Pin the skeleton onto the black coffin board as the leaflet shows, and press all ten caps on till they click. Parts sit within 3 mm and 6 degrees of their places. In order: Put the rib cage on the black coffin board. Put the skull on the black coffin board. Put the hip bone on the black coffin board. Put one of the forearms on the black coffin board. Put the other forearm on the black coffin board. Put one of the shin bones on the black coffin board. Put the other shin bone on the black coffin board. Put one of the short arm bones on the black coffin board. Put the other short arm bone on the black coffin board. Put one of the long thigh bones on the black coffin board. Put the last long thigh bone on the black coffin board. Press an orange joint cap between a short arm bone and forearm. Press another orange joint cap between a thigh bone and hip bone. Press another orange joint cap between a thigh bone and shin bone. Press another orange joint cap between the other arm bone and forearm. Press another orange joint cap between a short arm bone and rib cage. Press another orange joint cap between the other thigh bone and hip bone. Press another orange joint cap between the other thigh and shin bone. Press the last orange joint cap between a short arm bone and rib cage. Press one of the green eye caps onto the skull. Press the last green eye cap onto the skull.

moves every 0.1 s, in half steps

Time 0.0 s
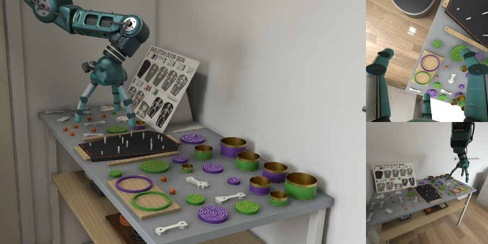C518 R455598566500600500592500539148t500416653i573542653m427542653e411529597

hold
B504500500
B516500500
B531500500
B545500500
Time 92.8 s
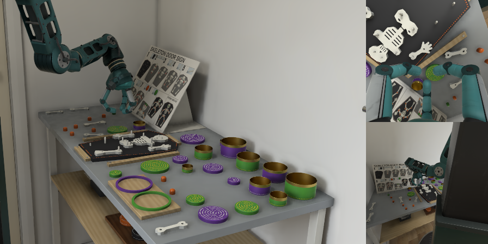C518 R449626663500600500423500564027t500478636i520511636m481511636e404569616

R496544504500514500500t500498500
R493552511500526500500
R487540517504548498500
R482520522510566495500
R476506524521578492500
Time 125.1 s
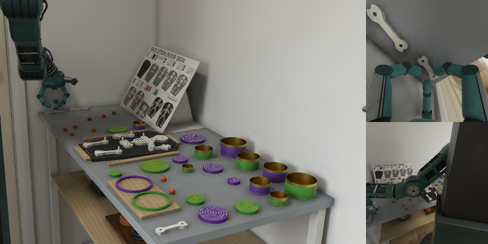C518 R372644730500600501437500423027t500478637i519511637m481511637e376585652

R494530505
R498526502
R500518500502500502500
R500510500
hold
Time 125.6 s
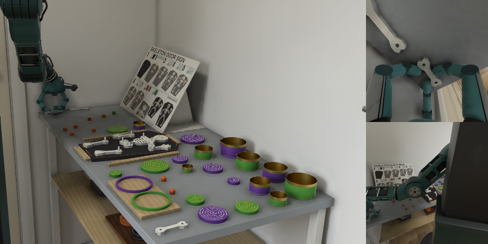C518 R371649731498600504438502421027t500478637i519511636m481511637e377586651

R500504500
hold
Rt500506500i496498501m505497500
hold
hold
Rt500504500i501501501m505497500
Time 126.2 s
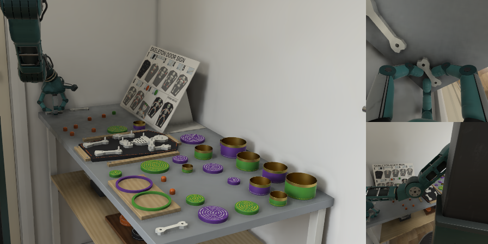C518 R371649731498600504438502421019t500483637i517510636m485509637e377586651

Rt500504500m505497500
hold
Rt500504499m505497499
Rt500505500m505497500
Rm505497500
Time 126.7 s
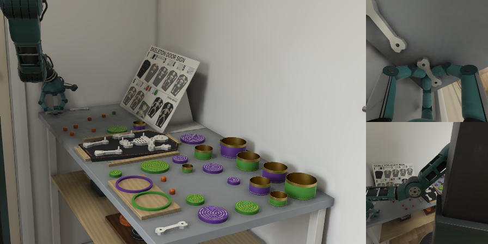C518 R371649731498600504438502421011t500489636i517510636m491505637e377586651

Rt500504500m500500499
Rt500505500
Rt500501499i499499500m502499499
Rt500502498i496498498m505497497
hold
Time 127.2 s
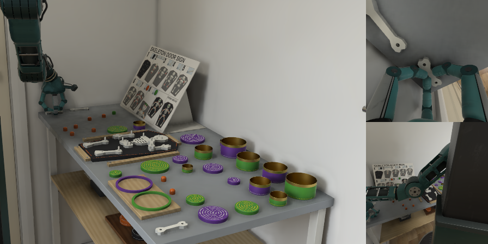C518 R371649731498600504438502421008t500492637i518510636m492504636e377586651

hold
Rm504498498
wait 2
R502492498i497498499
R504478496
R513454489500504500500
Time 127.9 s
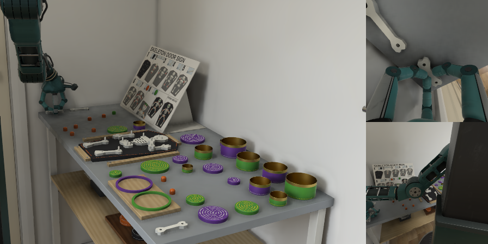C518 R371647731498600504438502421007t500492636i518510636m493504636e377586651

R528442477498508498500
R553454459498512498500
R571476445496516498500
R584494434494520499500
R588498432496522498500
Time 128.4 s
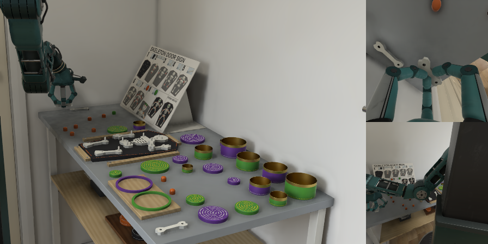C518 R385638720499600502429501429007t500492636i518510636m493504636e383594642

R590500430496524498500
R592500429496524498500
R592502429496522498500
R590502430498522498500
R590500430498522500500
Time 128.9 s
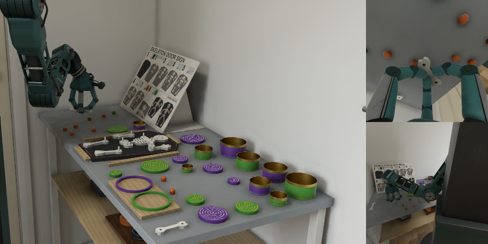C518 R409638702500600500416500445007t500492636i518510636m493504636e392602630

R590500430498522500500
R590500430498522498500
R590500430500522498500
R590500430500524500500
R590502430498522500500
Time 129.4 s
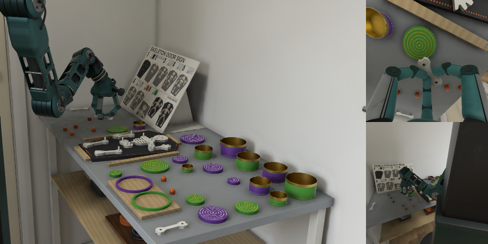C518 R433638683499600500407500464007t500492636i518510636m493504636e399606619

R590500430498522498500
R590500430500522498500
R590500430500522498500
R588500432500522498500
R577500441498520498500
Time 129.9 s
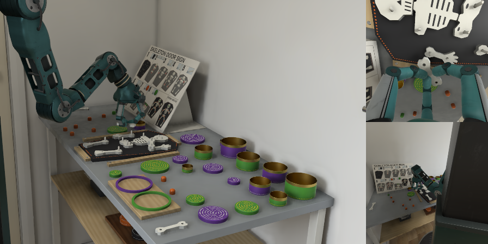C518 R457638665500600500401500483007t500492636i518510636m493504636e405607613

R562500452498516500500
R539500470500510498500
R521500484500504498500
R506502495
R502504500
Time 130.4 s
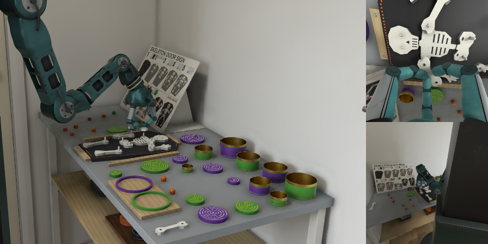C518 R466638658500600500400500491007t500492636i518510636m493504636e408607611

R500506500
hold
hold
hold
R500500500504502500500
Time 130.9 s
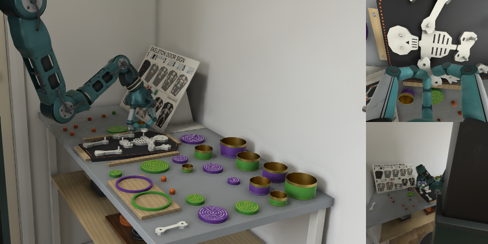C518 R466639658500600500400500491007t500492636i518510636m493504636e408607611

R498504500508502499500
R498506498510502499500
R498510498
R500510500
R500512502
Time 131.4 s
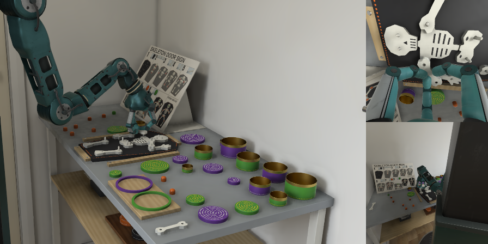C518 R466641658501600505400501492007t500492636i518510636m493504636e406608609

R500512500
R500512500
R500512498
R500510500
hold
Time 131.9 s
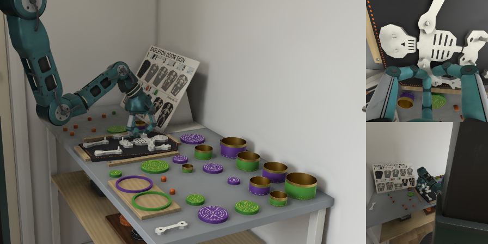C518 R466644658500600505400501492007t500492636i518510636m493504636e405608608

hold
R500500500
hold
Rt500500499m502499498
R500498500t500495500i499499500m497502500
Rt500489500i501500500m490506500
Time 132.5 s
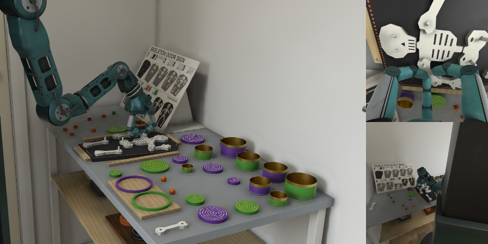C518 R466644658500600505400501492009t500491636i518510636m493504636e405608608

R500496500t500487501i501501501m488507501
R500490500t500491500m489506500
R500482500m495503500
R496466504500508500500t500497500i502501500m497502500
R491446511500518500500t500492500i507504500m494504500
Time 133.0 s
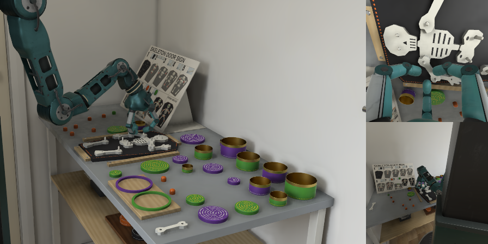C518 R466640658501600505400501494027t500478636i519511637m481511636e406607609

R482444522502534500500t500488503i511506503m489506504
R471464533508554497500t500487508i515508511m486508511
R462484542519570492500t500483515i513507514m488507513
R456496544533576487500t500482513i512507510m484509512
R454500544547578486500t500484508i513508507m486508507
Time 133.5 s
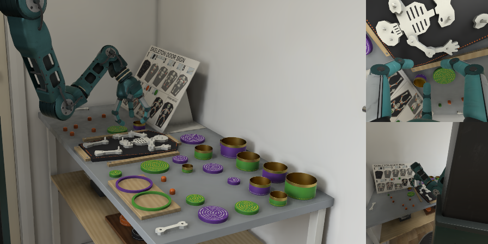C518 R458632667511598516410503543069t500456650i537521650m463521649e405606615

R454502544559578489500t500490502i510506503
R454502544566574498500
R456504546571568508500m498501500
R458504546574564517500t500499500
R458502546571560530500
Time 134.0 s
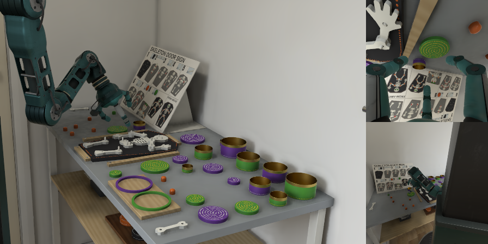C518 R447632680534577554454464581091t500446652i547527653m453527653e397609607

R458500546564554542500
R458500548555550551500
R458500548548548560500
R458500550542546564500
R460500550532544569500
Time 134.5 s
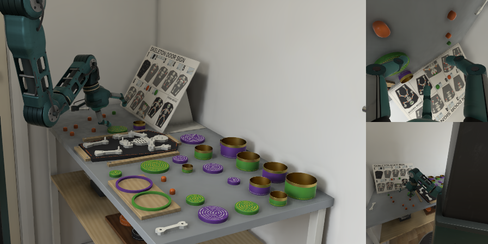C518 R435632693533562571517422560091t500446653i547527653m453527653e396609606

R460498552523546572500
R460496552511548575500
R461496554501550576500
R463496554489554573500
R461496554474560571500
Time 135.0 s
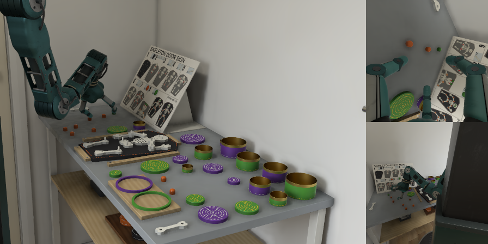C518 R424632705520575562583453531091t500446653i547527653m453527653e402606619

R461494556464564566500
R461494556457570558500
R459496556452574549500
R457498554451578539500
R459498552456580528500
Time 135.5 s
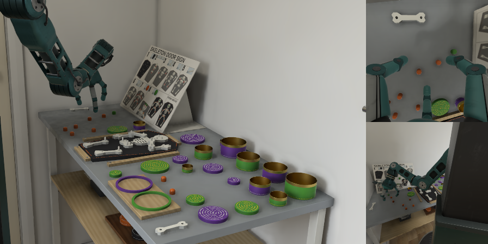C518 R413632719505598519597500477091t500446653i547527653m453527653e407592643

R459498552467582517500
R458498550481582510500
R458500550492580503500
R462508546498574500500
R469524539502564500500
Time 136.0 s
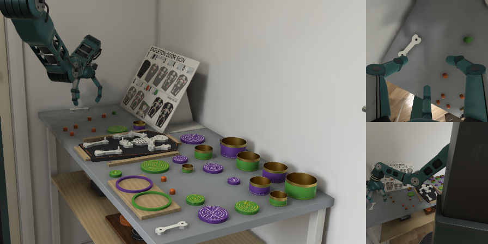C518 R401632731500600499558499419091t500446653i547527653m453527653e401585653

R478532526504546498500
R489530515504528498500
R497522506502512498500
R502514502
R502506500
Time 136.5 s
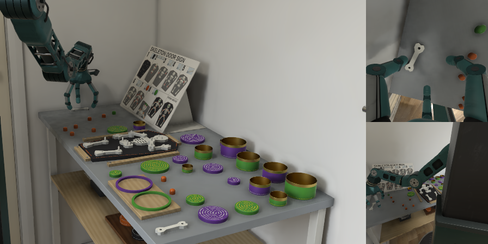C518 R398639735500600500538500407091t500446653i547527653m453527653e397585653

R502504500
hold
hold
hold
R500510498500502500500
R500522498
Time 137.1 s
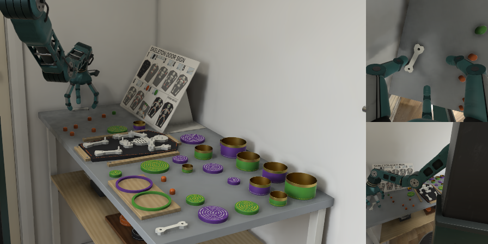C518 R398640735500600500538500407091t500446653i547527653m453527653e397585653

R500526500
R500520500
R500514502
R502508498
R504502496
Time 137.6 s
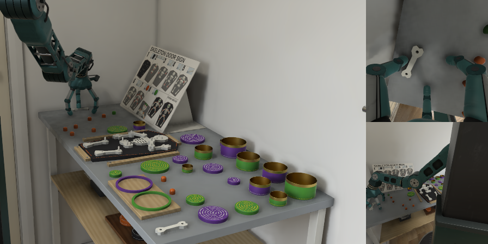C518 R398645735500600500537500407091t500446653i547527653m453527653e397585653

R505502488
R508500481
R510500477
R508500479
R507500483
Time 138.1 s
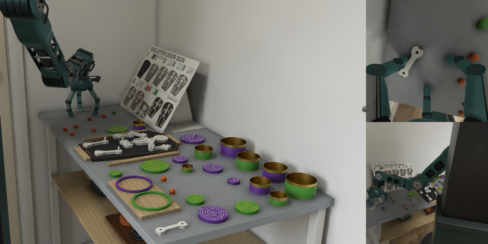C518 R400645731500600500537500407091t500446653i547527653m453527653e398589649

hold
R500496500
R498486502
R498476502t500503500i498499500m502499500
R500474500t500508500i493496500m507496500
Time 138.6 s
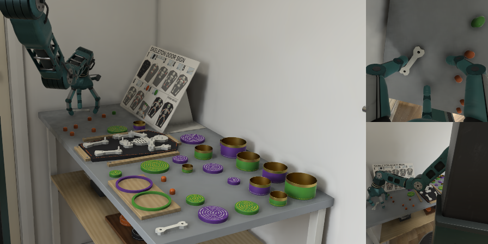C518 R400642730500600500537500407091t500446653i547527653m453527653e398590648

R500478500t500512497i490494497m510494497
R500486500t500512494i490494494m510494494
R500492502t500511489i490494489m510494489
Rt500512486i489494486m511494486
Rt500512490i490494490m510494490
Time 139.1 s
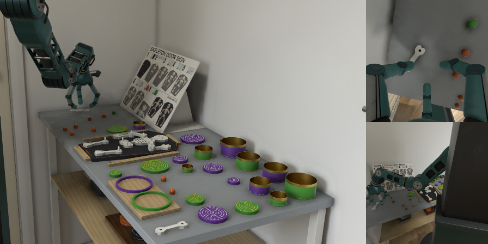C518 R401639730500600500537500407055t500464642i531518642m469518642e398589649

R500500498i491495494m510494494
Ri496498498m504498498
Ri496498499m504498499
Rt500502500i497498500m502499500
Rt500494503i498499500m501499500
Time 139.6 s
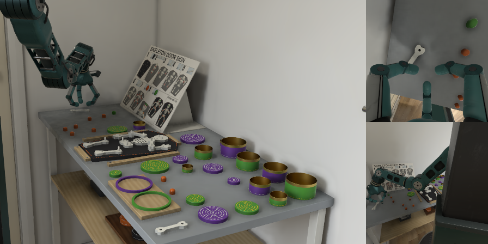C518 R400639730500600500537500407036t500473637i522513636m478513636e398589648

R497500506500502500500t500501498i493496497m507496497
R489500515500508500500t500504499i499500500m501499500
R484502524500514500500t500506497i497498499m503498499
R480508528500518500500t500507497i495497497m505497497
R484512524502514500500t500500499i501500500m499500500
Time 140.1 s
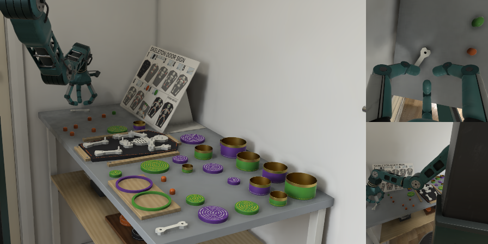C518 R398640734500600500529500404026t500476635i518510635m482510635e396586652

R487514515502508500500t500500501i503502501m497502501
R495512507500504500500
R498510502500502500500
R500508500
Rm500500501
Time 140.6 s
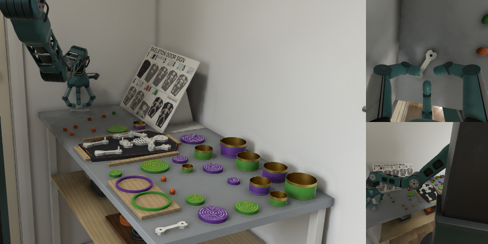C518 R396643736500600500525500403031t500476636i521512636m479512636e395585653

hold
hold
R502512500
R502526500
R500528500
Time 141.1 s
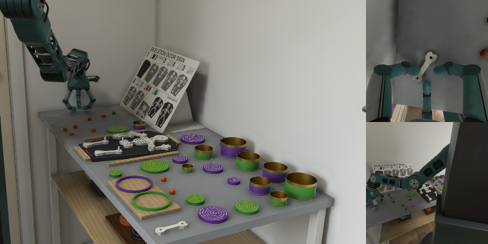C518 R396646736500600500525500403031t500476636i521512636m480512637e395585653

R500522500
R500516500
R500512500
hold
hold
Rt500502500i498499500m502499500
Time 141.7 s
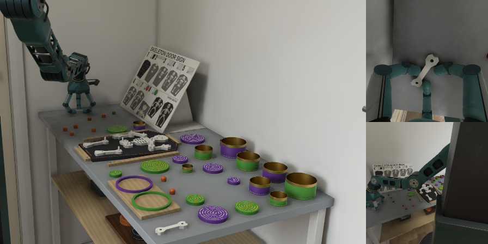C518 R396649736500600500525500403030t500477636i521512636m480512636e395585654

Rt500505500i496498500m504498500
hold
Rt500504500i496498500m504498500
Rt500503500i496498500m504498500
Rt500503501i496498501m504498501
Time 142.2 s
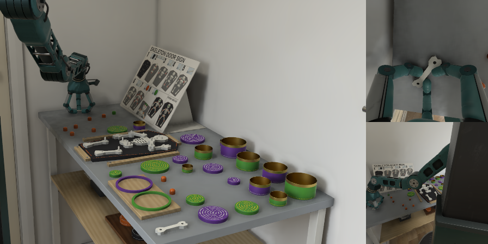C518 R396649736500600500525500403020t500482636i516509636m484509636e395585654

Rt500498500i496498500m504498500
Ri496498500m504498500
Ri495497500m504497500
Rm504498500
Ri496498500m504498500
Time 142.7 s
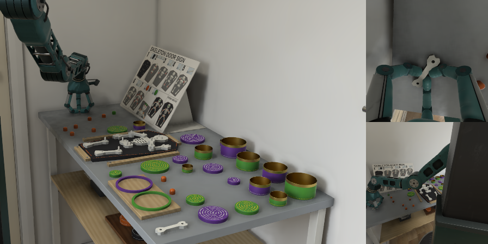C518 R396649736500600500525500403013t500480636i511506636m490506636e395585654

Ri496498500m504498500
Ri496498500m499500500
Ri496498500
Ri496498500
Rt500503499i498499498m503498498
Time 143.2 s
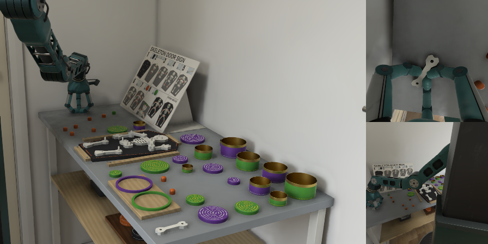C518 R396649736500600500525500403010t500479636i507504637m490506636e395585654

Rt500504498i497498497m505497497
Ri498499497m505497498
Rt500504499m503498499
hold
hold
R500490498
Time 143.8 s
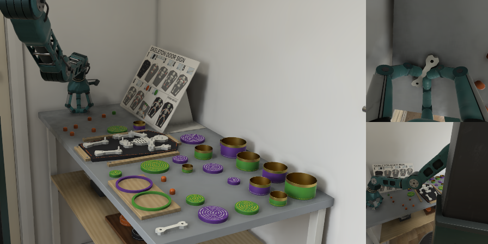C518 R396649736500600500525500403008t500480636i507504636m493504636e395585654

R502476496
R509454485500502500500
R517442466
R529454441500504500500
R541476418500504500500
